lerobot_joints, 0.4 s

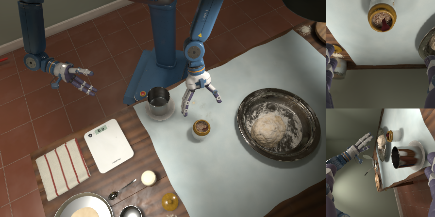R joints 117 10 79 74 -78 34, 615 -70 257, 5 97 -25, 5 -25 -97, 126, tips 0 -75 146, 12 74 146, -12 74 146. L joints 146 23 115 -97 -28 19, 575 379 217, 41 30 -86, -59 81 0, 126, tips 0 75 146, 12 -74 147, -12 -73 147. Torso joints 742. Camera 984 389 997, -41 -17 -90, -29 95 -5
{"right_j1.pos": 116.9, "right_j2.pos": 10.0, "right_j3.pos": 79.3, "right_j4.pos": 73.8, "right_j5.pos": -78.5, "right_j6.pos": 33.9, "right_grip.pos": 100, "right_thumb_x.pos": 0.0, "right_thumb_y.pos": -74.9, "right_thumb_z.pos": 145.6, "right_index_x.pos": 11.5, "right_index_y.pos": 74.0, "right_index_z.pos": 146.4, "right_middle_x.pos": -11.5, "right_middle_y.pos": 74.2, "right_middle_z.pos": 146.2, "left_j1.pos": 146.5, "left_j2.pos": 22.6, "left_j3.pos": 114.9, "left_j4.pos": -97.3, "left_j5.pos": -27.7, "left_j6.pos": 18.5, "left_grip.pos": 100, "left_thumb_x.pos": 0.0, "left_thumb_y.pos": 74.9, "left_thumb_z.pos": 145.6, "left_index_x.pos": 11.5, "left_index_y.pos": -73.6, "left_index_z.pos": 146.6, "left_middle_x.pos": -11.5, "left_middle_y.pos": -73.3, "left_middle_z.pos": 146.7, "t1.pos": 741.7}

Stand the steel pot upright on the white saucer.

{"done": true}
